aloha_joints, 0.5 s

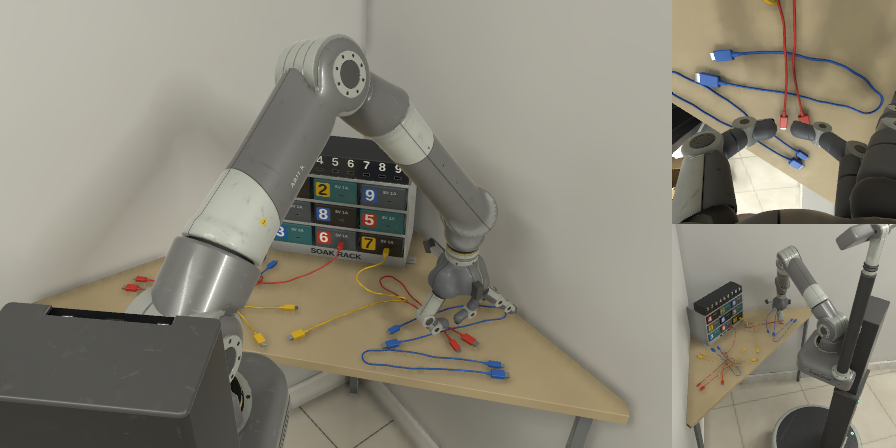R joints 19 54 -26 97 26 43 -21, 511 -354 50, 2 1 -100, 56 -83 1, 15, tips 0 -21 158, 30 123 158, 0 18 160, -30 125 157. Torso joints 813. Base. Camera -419 -239 955, 80 10 -59, 12 -99 -1
[0.336, 0.941, -0.450, 1.688, 0.454, 0.759, -0.372, 0.10, 0.000, -0.021, 0.158, 0.030, 0.123, 0.158, 0.000, 0.018, 0.160, -0.030, 0.125, 0.157, 0.813, 0.000, 0.000, 0.000]

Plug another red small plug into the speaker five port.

[0.408, 1.005, -0.378, 1.670, 0.532, 0.684, -0.413, 0.10, 0.000, -0.021, 0.159, 0.030, 0.124, 0.157, 0.000, 0.018, 0.160, -0.030, 0.125, 0.158, 0.813, 0.000, 0.000, 0.000]
